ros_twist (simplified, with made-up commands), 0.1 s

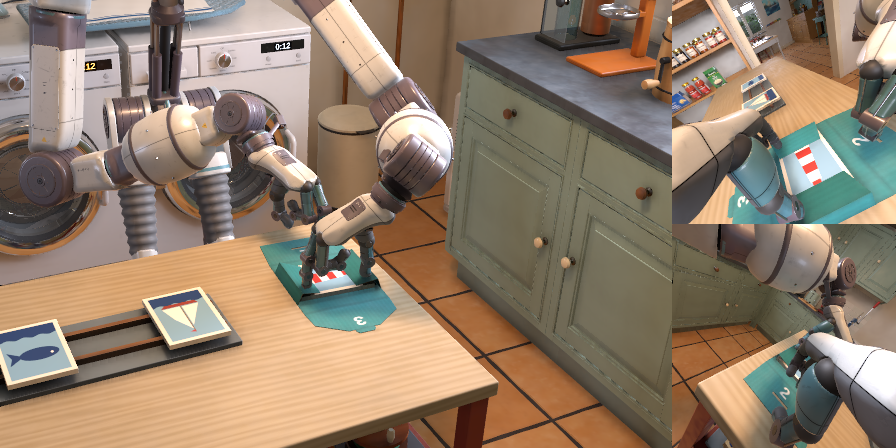R 486 121 38, 19 7 -98, 90 39 20, 35, tips 23 19 140, 23 96 141, 8 54 93. L 669 116 39, -12 0 -99, -1 100 0, 63, tips 21 -1 153, 21 -115 155, 8 -54 93. Base. Camera 2025 -499 937, -80 36 -47, 39 92 4

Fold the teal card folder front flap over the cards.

right_twist: {linear: {x: 0.011, y: 0.000, z: -0.073}, angular: {x: 0.00, y: 0.00, z: 0.00}}
right_gripper: {position: 0.035}
right_thumb: {thumb_x: 0.000, thumb_y: 0.000, thumb_z: 0.000}
right_index: {index_x: 0.000, index_y: 0.000, index_z: 0.000}
right_middle: {middle_x: 0.000, middle_y: 0.000, middle_z: 0.000}
left_twist: {linear: {x: 0.000, y: -0.001, z: 0.005}, angular: {x: 0.00, y: 0.00, z: 0.00}}
left_gripper: {position: 0.066}
left_thumb: {thumb_x: 0.000, thumb_y: 0.000, thumb_z: 0.000}
left_index: {index_x: 0.000, index_y: 0.000, index_z: 0.000}
left_middle: {middle_x: 0.000, middle_y: 0.000, middle_z: 0.000}
cmd_vel: {linear: {x: 0.000, y: 0.000}, angular: {z: 0.00}}
